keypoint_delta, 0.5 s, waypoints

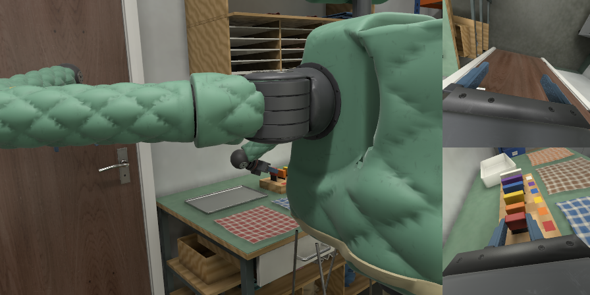R 217 453 1659, 74 42 52, 58 0 -82, 39. L -467 187 1115, 0 100 0, -83 0 -56, 110. Base. Camera 1346, -1 19 98, 100 6 0

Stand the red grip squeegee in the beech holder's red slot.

R500510500522499469478499531 L500500500500500500500500500 B500500500
